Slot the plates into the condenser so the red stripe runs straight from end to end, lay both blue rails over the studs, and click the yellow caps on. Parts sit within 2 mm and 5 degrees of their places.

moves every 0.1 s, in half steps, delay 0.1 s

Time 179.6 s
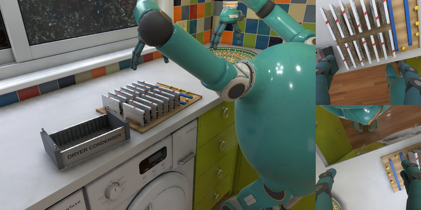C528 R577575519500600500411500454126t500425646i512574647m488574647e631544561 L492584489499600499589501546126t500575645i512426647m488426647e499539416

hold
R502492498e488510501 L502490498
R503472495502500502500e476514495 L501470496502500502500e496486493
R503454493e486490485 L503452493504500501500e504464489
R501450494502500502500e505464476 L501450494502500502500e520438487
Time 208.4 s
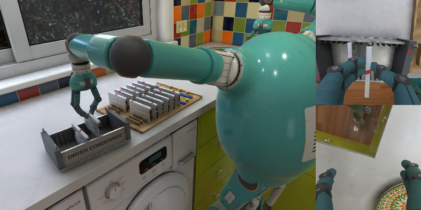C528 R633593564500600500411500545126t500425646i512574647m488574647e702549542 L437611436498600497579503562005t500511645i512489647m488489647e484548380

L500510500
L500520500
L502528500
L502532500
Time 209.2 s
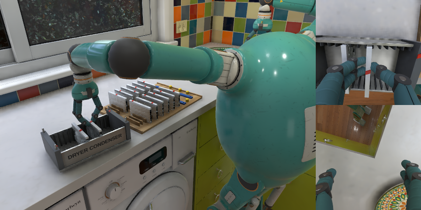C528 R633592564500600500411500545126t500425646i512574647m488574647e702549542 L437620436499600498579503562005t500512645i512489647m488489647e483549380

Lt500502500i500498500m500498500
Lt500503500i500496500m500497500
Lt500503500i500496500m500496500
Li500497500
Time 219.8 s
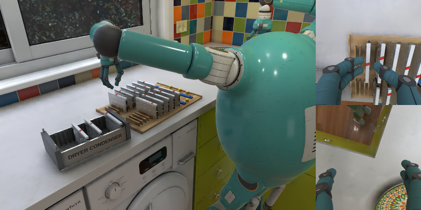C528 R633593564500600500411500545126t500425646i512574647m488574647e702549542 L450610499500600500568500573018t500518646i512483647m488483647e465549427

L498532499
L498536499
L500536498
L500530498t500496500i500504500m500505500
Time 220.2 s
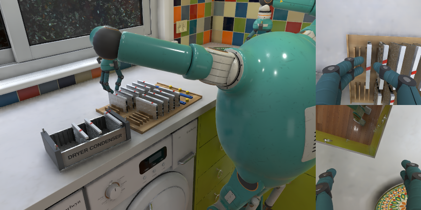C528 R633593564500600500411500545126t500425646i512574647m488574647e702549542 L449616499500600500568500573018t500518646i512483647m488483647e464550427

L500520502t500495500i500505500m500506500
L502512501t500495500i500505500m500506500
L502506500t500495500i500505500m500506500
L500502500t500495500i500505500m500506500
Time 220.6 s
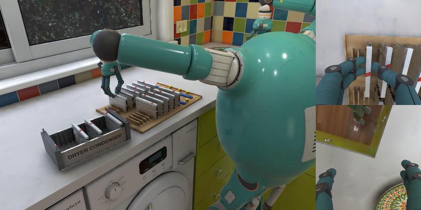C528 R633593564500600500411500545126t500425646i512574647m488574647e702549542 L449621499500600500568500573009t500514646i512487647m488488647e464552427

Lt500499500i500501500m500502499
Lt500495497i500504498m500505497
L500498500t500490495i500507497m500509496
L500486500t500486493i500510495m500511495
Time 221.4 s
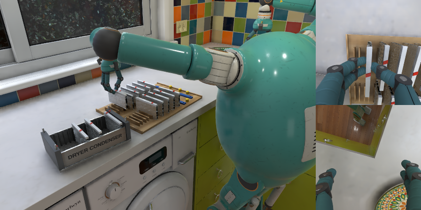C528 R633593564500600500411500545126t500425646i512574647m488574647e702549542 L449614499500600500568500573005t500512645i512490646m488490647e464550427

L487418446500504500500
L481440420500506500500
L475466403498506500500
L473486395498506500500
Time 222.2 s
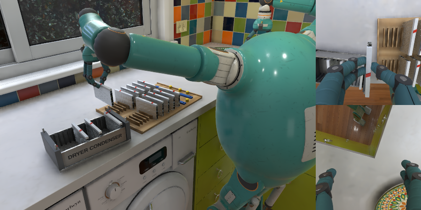C528 R633593564500600500411500545126t500425646i512574647m488574647e702549542 L441596465500600501574500567005t500512645i512490646m488490647e472547398

L475500395500508500500e536512436
L477500405500508500500
L480500418
L486498442498502500500
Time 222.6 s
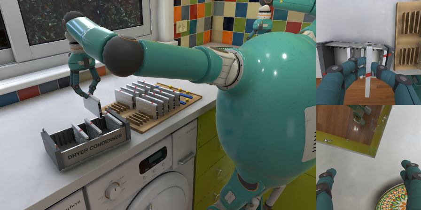C528 R633593564500600500411500545126t500425646i512574647m488574647e702549542 L436596443500600501578500563005t500512645i512490646m488490647e480549384

L492500465498502500500
L496500484
hold
hold
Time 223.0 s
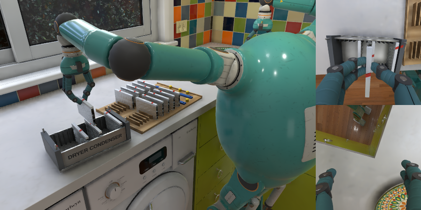C528 R633593564500600500411500545126t500425646i512574647m488574647e702549542 L434596433500600500579500562005t500512645i512490646m488490647e483549380

hold
L497522503493502496500
L495542505486502491500
L496546507486500491500
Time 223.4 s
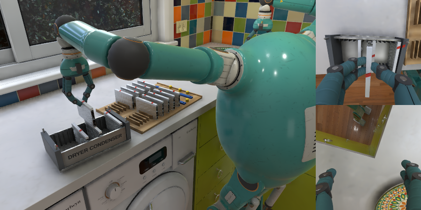C528 R633592564500600500411500545126t500425646i512574647m488574647e702549542 L434599434502600496579501561005t500512645i512490646m488490647e483549381

L497538505493500496500
L500526500
L502518500
L499512502
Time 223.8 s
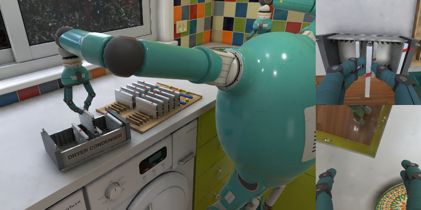C528 R633593564500600500411500545126t500425646i512574647m488574647e702549542 L433606434505600491579501561005t500512645i512490646m488490647e480549384

L497510505
L499508502502500501500
L501510498505500505500
L504512493508500506500
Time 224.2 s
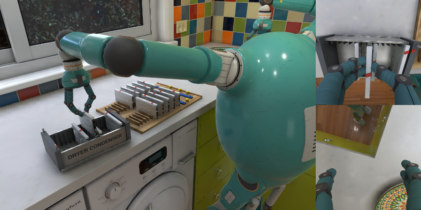C528 R633593564500600500411500545126t500425646i512574647m488574647e702549542 L433609435504600493579501561005t500512645i512490646m488490647e480549384

L506514492510500506500
L505508495507500504500
L501502498
hold
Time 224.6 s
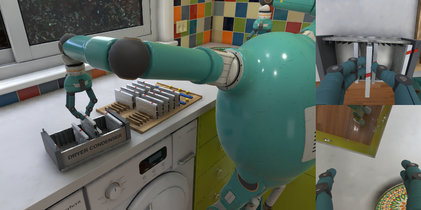C528 R633593564500600500411500545126t500425646i512574647m488574647e702549542 L434611433500600498579501561005t500512645i512490646m488490647e483549380

hold
L500510500
L502520500
L502524500e498508499
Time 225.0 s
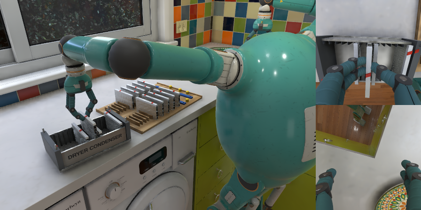C528 R633593564500600500411500545126t500425646i512574647m488574647e702549542 L434612433500600498579501561005t500512645i512490646m488490647e483549380

L500524498t500490496i500507497m500508497
L500518500t500497499i500502499m500503499
L500512500t500501500i500499500m500499500
Lt500502500i500498500m500498500
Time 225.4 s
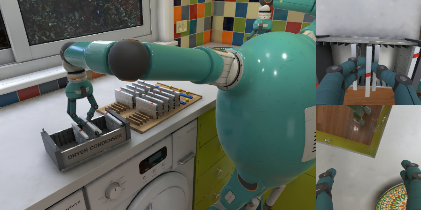C528 R633593564500600500411500545126t500425646i512574647m488574647e702549542 L434617433500600498579501561006t500512645i512489646m488489647e483550380

L500502500t500503500i500497500m500497500
Lt500503500
Lt500503500
hold
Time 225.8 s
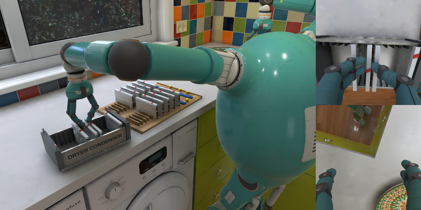C528 R633593564500600500411500545126t500425646i512574647m488574647e702549542 L434617433500600498579501561011t500514645i512486647m488486647e483550380

L500494500t500503501
L500484500t500504501i500499500m500499500
L505470505502500501500t500502501i500498500m500497500
L511464512504500501500t500501500
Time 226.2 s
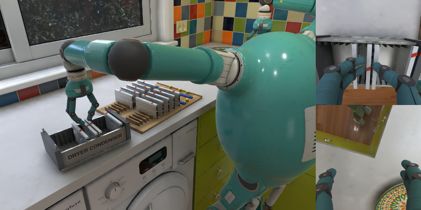C528 R633593564500600500411500545126t500425646i512574647m488574647e702549542 L434615434500600498579501561015t500518645i512485647m488486647e483550380

L529472528504498499500
L549488548502494500500i500499500
L565496565500494500500
L571498571500494500500
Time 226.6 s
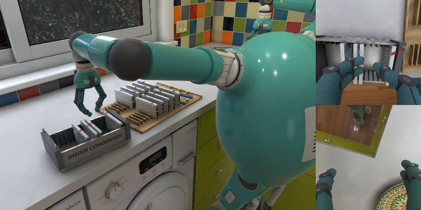C528 R633593564500600500411500545126t500425646i512574647m488574647e702549542 L442610441500600500577500563017t500518645i512484647m488483647e483549379

L573500573500492500500
L573500573500492498500
L573500573500494498500
L575500573502494500500
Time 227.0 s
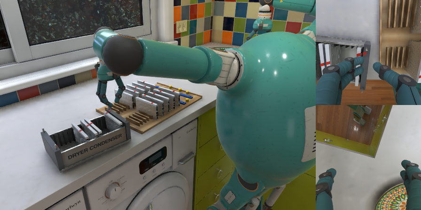C528 R633593564500600500411500545126t500425646i512574647m488574647e702549542 L458610457500600499574501567017t500518645i512483647m488483647e479548385

L573500573502492500500
L573500573502492500500
L568500568500494498500
L557500558500494498500
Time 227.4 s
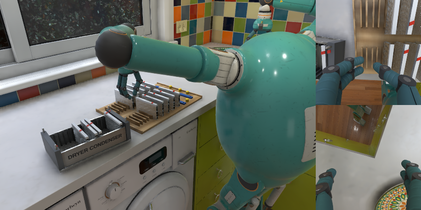C528 R633593564500600500411500545126t500425646i512574647m488574647e702549542 L474610473499600500571501571018t500518645i512483647m488483647e472547397

L543500541e487492548
L527500526502496500500
L513500513
hold
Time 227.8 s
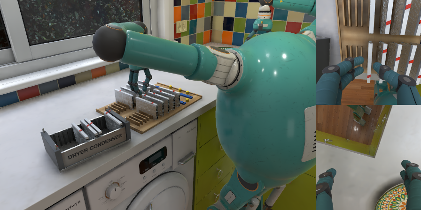C528 R633593564500600500411500545126t500425646i512574647m488574647e702549542 L482610481500600500568500573018t500518645i512483647m488483647e469546408

L500500500
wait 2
L500508500
L500518500
L500530500
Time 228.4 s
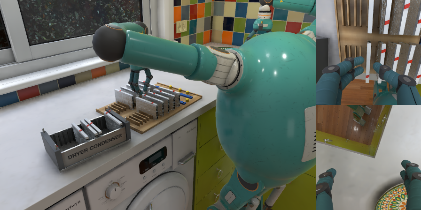C528 R633593564500600500411500545126t500425646i512574647m488574647e702549542 L482610481500600500568500573018t500518645i512483647m488483647e468546409

L500536500
L500536500
L500532500t500499500i500502500m500503499
L500524500t500495500i500505500m500506499
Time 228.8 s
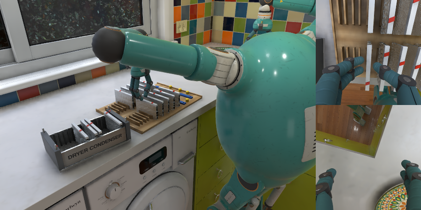C528 R633593564500600500411500545126t500425646i512574647m488574647e702549542 L482617481500600500568500573018t500518645i512483647m488483647e468548410

L500514500i500505500
L500506502t500495500i500505500m500505500
Lt500495500i500505500m500504500
L500502500t500501500i500505500m500499500
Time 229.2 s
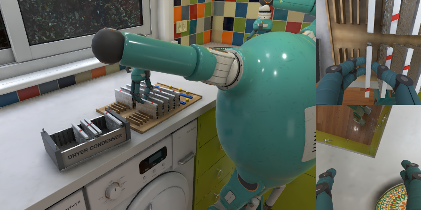C528 R633593564500600500411500545126t500425646i512574647m488574647e702549542 L482621482500600500568500573008t500514645i512488647m488488646e467548410

Lt500496498i500503498m500503498
Lt500491496i500506497m500506497
L500490500t500486494i500508496m500509497
L500472500i500509496m500509497
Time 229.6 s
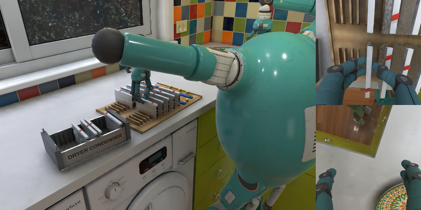C528 R633593564500600500411500545126t500425646i512574647m488574647e702549542 L482621482500600500568500573006t500513645i512489647m488489646e467548410

L498448499
L495426495i500510496
L482414484500502500500
L465414467
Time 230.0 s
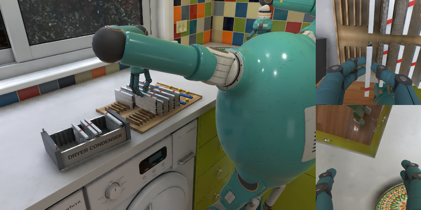C528 R633593564500600500411500545126t500425646i512574647m488574647e702549542 L481611481500600500568500573005t500512645i512490646m488489646e468547408

L445432450498504500500
L429460435498506500500
L423484428500506500500
L420494425500504500500
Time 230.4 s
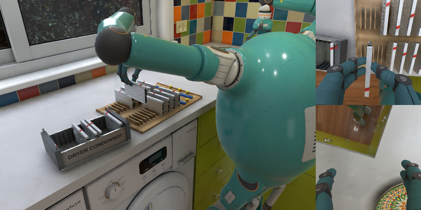C528 R633593564500600500411500545126t500425646i512574647m488574647e702549542 L471597471500600500570500571005t500512645i512490646m488489646e473546397

L418500425498504500500
L418500425498506500500e521514460
L421500426498506500500
L418500425500506502500
